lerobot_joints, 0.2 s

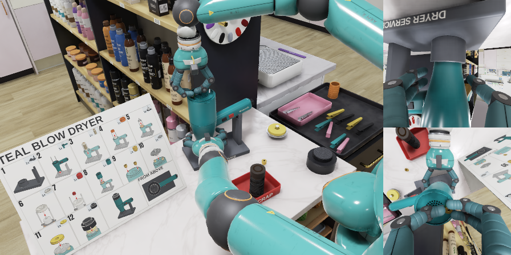R joints 112 58 -103 63 -64 83 166, 586 -290 247, 1 0 -100, 79 61 1, 5, tips 0 -12 130, 12 7 128, -12 13 131. L joints 90 -4 -102 42 -41 -9 52, 571 -312 85, 50 -80 -34, 85 53 1, 74, tips 0 46 145, 12 -45 147, -12 -45 147. Torso joints 479. Base. Camera 197 410 735, 40 -69 -60, -89 -45 -8
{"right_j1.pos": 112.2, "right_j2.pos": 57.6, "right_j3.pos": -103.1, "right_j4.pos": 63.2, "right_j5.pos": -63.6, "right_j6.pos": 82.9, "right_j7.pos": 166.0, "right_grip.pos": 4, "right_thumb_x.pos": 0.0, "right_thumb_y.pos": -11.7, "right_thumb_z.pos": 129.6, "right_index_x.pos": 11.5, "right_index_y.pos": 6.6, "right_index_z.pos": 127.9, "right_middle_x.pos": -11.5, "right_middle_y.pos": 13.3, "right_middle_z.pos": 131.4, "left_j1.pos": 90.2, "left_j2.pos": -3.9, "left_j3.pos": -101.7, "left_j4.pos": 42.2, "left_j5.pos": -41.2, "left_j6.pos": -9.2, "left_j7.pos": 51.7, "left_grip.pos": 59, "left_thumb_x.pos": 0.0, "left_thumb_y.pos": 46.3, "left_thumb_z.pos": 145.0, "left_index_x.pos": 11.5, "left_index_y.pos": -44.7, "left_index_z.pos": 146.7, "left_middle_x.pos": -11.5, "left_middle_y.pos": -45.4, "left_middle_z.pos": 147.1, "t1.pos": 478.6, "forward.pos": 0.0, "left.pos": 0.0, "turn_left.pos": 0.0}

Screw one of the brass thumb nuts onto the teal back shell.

{"right_j1.pos": 112.1, "right_j2.pos": 57.6, "right_j3.pos": -103.0, "right_j4.pos": 63.1, "right_j5.pos": -63.6, "right_j6.pos": 82.8, "right_j7.pos": 165.9, "right_grip.pos": 0, "right_thumb_x.pos": 0.0, "right_thumb_y.pos": -6.9, "right_thumb_z.pos": 127.0, "right_index_x.pos": 11.5, "right_index_y.pos": 6.5, "right_index_z.pos": 127.7, "right_middle_x.pos": -11.5, "right_middle_y.pos": 6.3, "right_middle_z.pos": 127.7, "left_j1.pos": 90.3, "left_j2.pos": -3.9, "left_j3.pos": -101.7, "left_j4.pos": 42.2, "left_j5.pos": -41.1, "left_j6.pos": -9.2, "left_j7.pos": 51.7, "left_grip.pos": 59, "left_thumb_x.pos": 0.0, "left_thumb_y.pos": 46.5, "left_thumb_z.pos": 145.0, "left_index_x.pos": 11.5, "left_index_y.pos": -45.1, "left_index_z.pos": 146.7, "left_middle_x.pos": -11.5, "left_middle_y.pos": -45.0, "left_middle_z.pos": 147.1, "t1.pos": 478.4, "forward.pos": -0.2, "left.pos": -0.1, "turn_left.pos": 0.0}
